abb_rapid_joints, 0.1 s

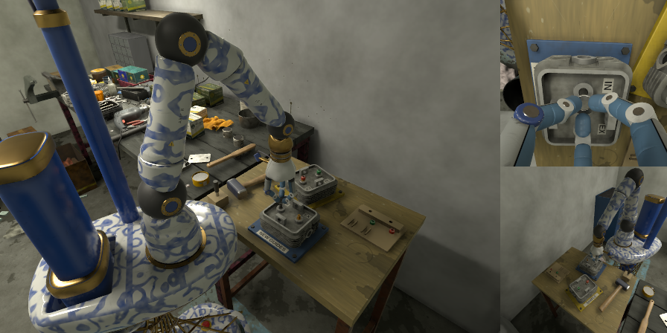R joints -18 13 -6 130 3 36 11, 391 71 117, 1 0 -100, 100 -3 1, 11, tips 0 -11 146, 12 8 146, -14 7 147. Torso joints 544. Base. Camera 111 -560 708, 23 79 -56, 95 -31 -5
MoveAbsJ [-17.8,13.0,-6.4,130.0,2.7,36.4,10.9], vmax, fine, tool0;
g_MoveTo 11.5;
Set_thumb [0.0,-10.9,146.3];
Set_index [12.3,7.6,146.3];
Set_middle [-14.1,7.2,146.8];
Set_torso [544.4];
Set_base [0.0,0.0,0.0];

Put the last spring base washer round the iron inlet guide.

MoveAbsJ [-17.6,13.5,-6.3,130.0,2.9,36.1,10.7], vmax, fine, tool0;
g_MoveTo 0.0;
Set_thumb [0.0,-7.0,144.5];
Set_index [7.3,4.6,143.9];
Set_middle [-7.0,3.8,143.5];
Set_base [-0.1,0.0,0.0];
